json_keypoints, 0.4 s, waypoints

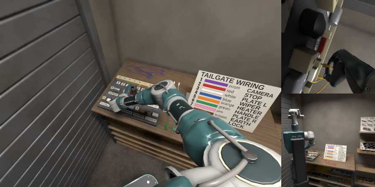R 610 -251 929, -8 -92 -37, 100 -10 2, 1, tips 18 35 106, 18 56 108, 7 45 63, -10 43 56, -22 42 51. Base. Head -25 52. Camera 123 -35 1595, 56 -26 -79, -42 -91 0
{"arm": {"points": [619.7, -139.6, 973.5, 599.5, -249.5, 928.6, 620.1, -251.5, 929.0], "thumb": [18.1, 35.1, 106.1], "index": [18.5, 56.4, 108.2], "middle": [6.6, 45.1, 63.0], "ring": [-10.4, 42.5, 55.8], "little": [-22.2, 41.7, 50.6]}, "base": [0.0, 0.0, 0.000], "head": [-0.437, 0.906]}

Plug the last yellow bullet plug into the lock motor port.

{"arm": {"points": [619.1, -139.0, 962.6, 599.3, -248.9, 917.5, 619.2, -250.8, 917.9], "thumb": [19.6, 51.5, 96.2], "index": [22.3, 39.9, 96.6], "middle": [6.6, 44.4, 62.7], "ring": [-10.2, 42.4, 56.0], "little": [-21.7, 41.7, 50.9]}, "head": [-0.436, 0.906]}
